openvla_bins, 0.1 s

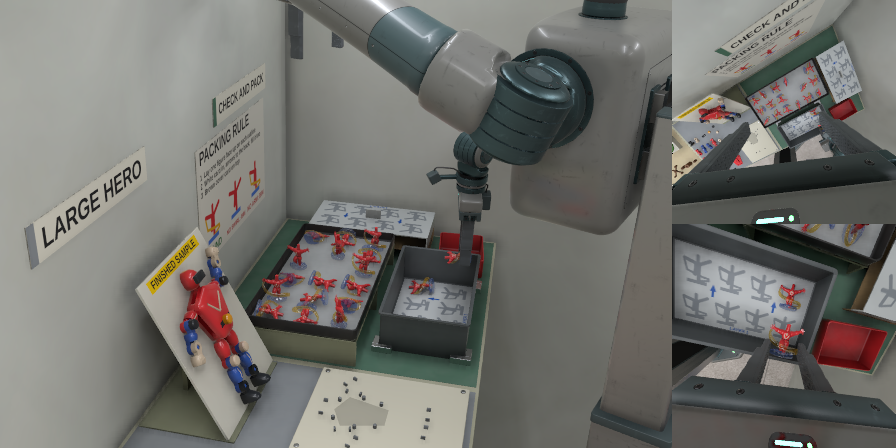R 294 69 1786, -1 89 46, 12 -46 88, 48. L -36 -353 1551, -2 91 41, 57 -33 76, 128. Base. Camera 907, 2 -91 -41

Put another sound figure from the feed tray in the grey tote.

128 133 131 128 128 128 90 128 128 128 128 128 128 255 128 128 128
